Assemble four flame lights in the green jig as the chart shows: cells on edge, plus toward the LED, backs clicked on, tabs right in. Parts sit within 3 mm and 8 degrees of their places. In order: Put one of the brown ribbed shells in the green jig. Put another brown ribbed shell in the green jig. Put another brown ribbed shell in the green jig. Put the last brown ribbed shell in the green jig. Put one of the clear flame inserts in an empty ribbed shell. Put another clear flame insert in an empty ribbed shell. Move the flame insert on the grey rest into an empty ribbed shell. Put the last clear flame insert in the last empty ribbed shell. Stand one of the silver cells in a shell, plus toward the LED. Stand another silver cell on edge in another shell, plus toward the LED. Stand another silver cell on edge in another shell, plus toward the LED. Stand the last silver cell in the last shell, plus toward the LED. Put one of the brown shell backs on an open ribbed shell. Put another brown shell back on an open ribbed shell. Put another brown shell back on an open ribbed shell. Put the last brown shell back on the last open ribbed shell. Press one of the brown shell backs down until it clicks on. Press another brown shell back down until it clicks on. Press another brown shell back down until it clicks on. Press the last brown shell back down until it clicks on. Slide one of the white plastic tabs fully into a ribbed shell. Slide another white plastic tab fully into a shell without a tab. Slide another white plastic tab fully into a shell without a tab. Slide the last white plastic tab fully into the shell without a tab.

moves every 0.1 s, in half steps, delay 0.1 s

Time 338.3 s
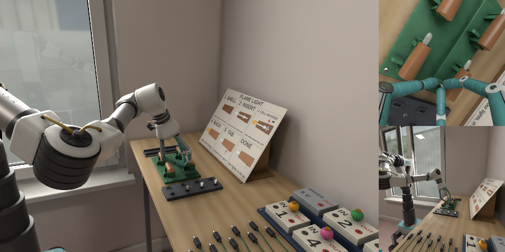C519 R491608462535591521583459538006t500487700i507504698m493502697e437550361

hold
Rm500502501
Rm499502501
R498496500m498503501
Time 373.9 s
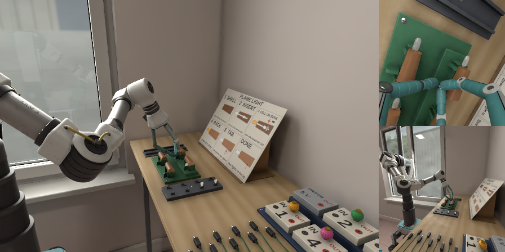C519 R482608486541591512588458521003t500487699i504501697m494502697e431566391

hold
R500498500
R500498500500498500500e505492493
hold
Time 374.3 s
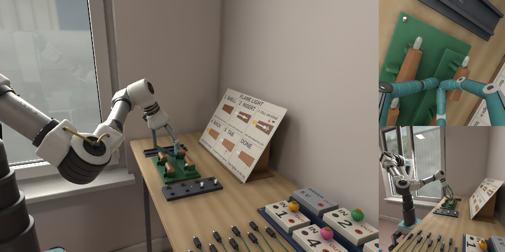C519 R482608486540590515588457522003t500487699i504501696m494502697e431566390

hold
hold
hold
hold
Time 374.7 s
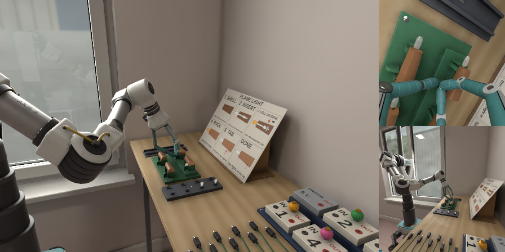C519 R482608486540590515587457523003t500487699i504501696m494502697e432565389

R498498500500498500500
hold
hold
R498498502500498500500
hold
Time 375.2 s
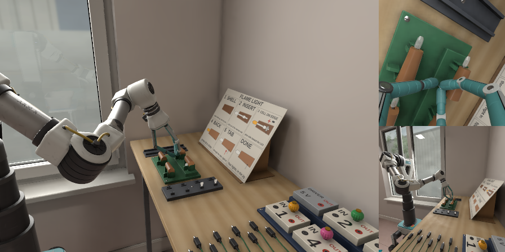C519 R482608486540590516587458524003t500487699i504501696m494502697e432565389

R498498500500498500500
hold
R498498500500498500500
hold
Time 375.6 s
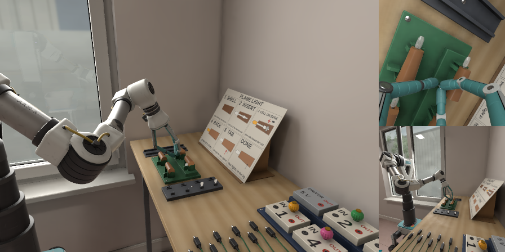C519 R482608486539591516587458525003t500487699i504501697m494502697e432565388

R498498500500498500500
hold
R498498500500496498500
hold
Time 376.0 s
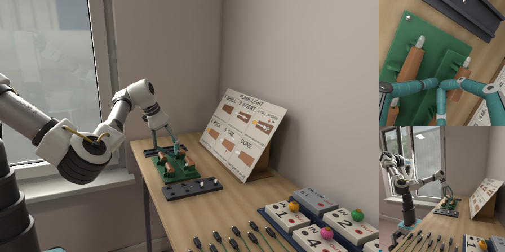C519 R482608486539591516587458526003t500487699i504501697m494502697e432565388

hold
R500498502498498500500
hold
R498498500
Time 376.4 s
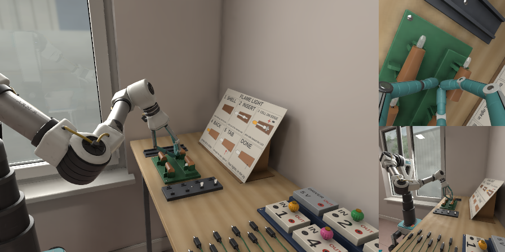C519 R482609486539590517586457527003t500487699i504501697m494502697e432565387

R498498500500498500500
hold
R498498500500498500500
R498498500500498500500
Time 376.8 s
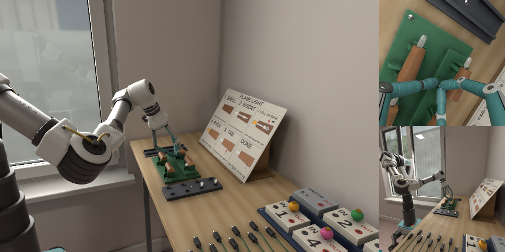C519 R482608485539591517586458528003t500487699i504501697m494502697e432565387

hold
R498498500500498500500i498501499m503500499
hold
R498498500500498500500
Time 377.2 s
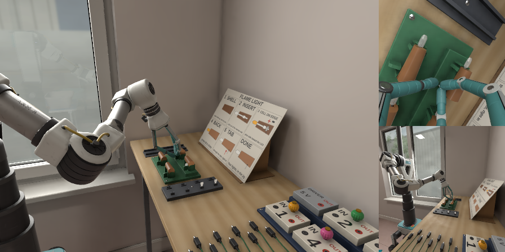C519 R482608485539591517586458529003t500487699i504501697m494502697e432565387

hold
R498498500500498498500
hold
R498498502500498500500
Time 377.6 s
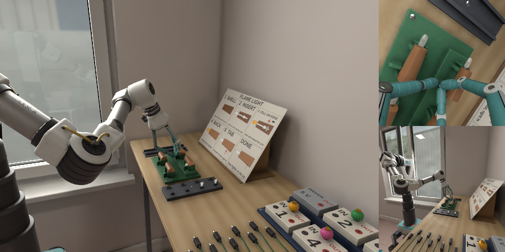C519 R482608485539591518585458530003t500487699i505501696m494502697e432565387

R498498502500498500500
hold
R498498500500498500500
hold
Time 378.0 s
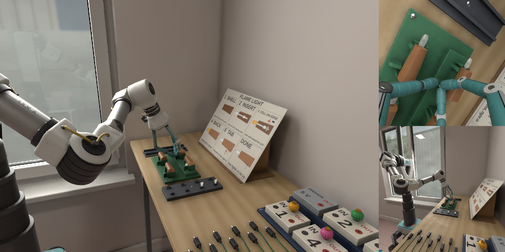C519 R482609485539590518585457531003t500487699i505501696m494502697e432565386

R498498500500498500500
hold
R498498500498498500500
hold
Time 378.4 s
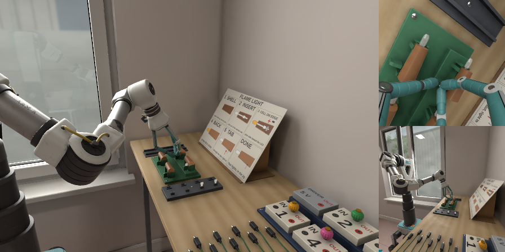C519 R482609485538590519585458532003t500487699i505501696m494502697e432564386

R498498502500498500500
hold
R498498500500498498500
hold
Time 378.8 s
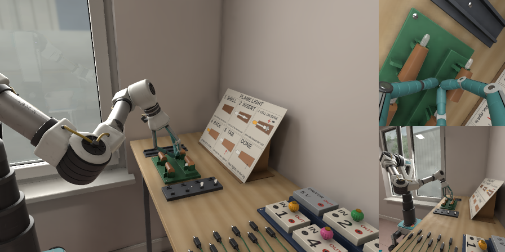C519 R482609485538591519585458533004t500487699i505501696m494502697e432564386

R498498500500498500500m502500499
R500498500500498500500
hold
R498498502500498500500m502500500
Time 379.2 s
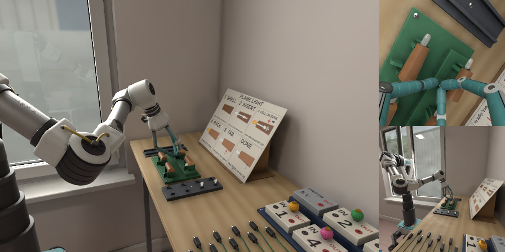C519 R482609485538591519584458534004t500487699i505501696m494502697e433564385

hold
R498498500500498500500
hold
hold
